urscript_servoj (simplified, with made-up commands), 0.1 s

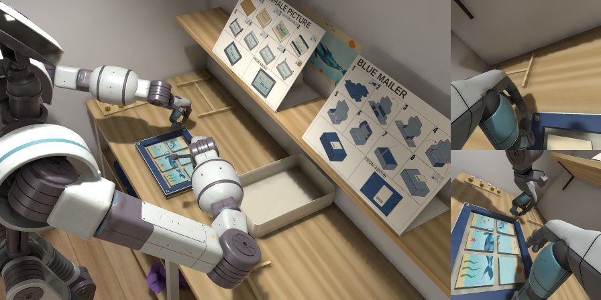R joints 67 31 -84 105 43 -42 22, 582 132 93, 7 15 -99, 50 85 16, 110, tips 22 -7 153, 34 123 155, 9 123 155. L joints 37 57 -44 105 22 -73 74, 646 407 55, -1 1 -100, -86 -51 0, 5, tips 24 -39 134, 27 -73 136, 9 -55 81. Torso joints 548. Base. Camera -25 -972 1342, 40 61 -68, 86 -51 5
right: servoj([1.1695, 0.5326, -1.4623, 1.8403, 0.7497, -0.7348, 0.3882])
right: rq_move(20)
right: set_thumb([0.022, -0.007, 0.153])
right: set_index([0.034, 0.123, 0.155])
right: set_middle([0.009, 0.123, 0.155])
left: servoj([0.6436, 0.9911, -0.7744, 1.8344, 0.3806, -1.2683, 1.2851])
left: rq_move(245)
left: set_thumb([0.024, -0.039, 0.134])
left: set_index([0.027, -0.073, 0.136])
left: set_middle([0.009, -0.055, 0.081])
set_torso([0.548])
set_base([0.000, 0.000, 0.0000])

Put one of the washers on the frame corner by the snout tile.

right: set_index([0.033, 0.123, 0.154])
left: servoj([0.6489, 0.9796, -0.7767, 1.8290, 0.3761, -1.2742, 1.2833])
left: rq_move(255)
left: set_thumb([0.024, -0.042, 0.132])
left: set_index([0.028, -0.070, 0.134])
set_base([0.000, 0.000, -0.0001])
